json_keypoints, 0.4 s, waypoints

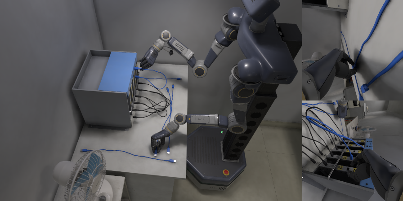R 586 -128 254, 72 7 -69, -5 100 5, 8, tips 15 30 125, 16 63 125, 7 43 74, -10 40 66, -21 40 59. L 451 315 12, 6 73 -68, -100 6 -2, 0, tips 14 -38 124, 15 -61 126, 7 -44 69, -10 -40 61, -21 -40 55. Base. Camera 391 948 1234, 8 -63 -77, -99 -11 -2
{"right": {"points": [499.0, -135.8, 336.3, 586.5, -141.8, 253.2, 585.2, -113.5, 254.6], "thumb": [15.4, 29.9, 124.7], "index": [15.6, 63.3, 125.0], "middle": [6.6, 43.1, 73.8], "ring": [-9.9, 40.1, 66.2], "little": [-21.1, 39.6, 59.2]}, "left": {"points": [443.4, 227.8, 94.2, 440.6, 316.0, 12.3, 460.6, 314.8, 12.7], "thumb": [14.5, -37.5, 124.2], "index": [15.3, -61.1, 126.2], "middle": [6.7, -43.7, 69.2], "ring": [-9.7, -40.5, 61.0], "little": [-20.7, -39.8, 55.1]}, "base": [0.0, 0.0, 0.000]}

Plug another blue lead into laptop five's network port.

{"right": {"points": [499.7, -135.4, 336.8, 586.7, -141.0, 253.2, 585.4, -113.6, 254.5], "thumb": [15.4, 30.0, 124.7], "index": [14.7, 62.9, 124.9], "middle": [6.6, 43.2, 73.6], "ring": [-10.0, 40.3, 65.6], "little": [-20.8, 39.5, 59.1]}, "left": {"points": [442.7, 229.5, 113.3, 439.0, 317.5, 31.2, 459.0, 316.3, 31.5], "thumb": [15.5, -45.1, 122.3], "index": [17.4, -50.5, 123.1], "middle": [6.7, -43.7, 64.5], "ring": [-9.6, -41.3, 56.4], "little": [-21.0, -40.5, 52.0]}, "base": [0.5, 0.0, 0.000]}
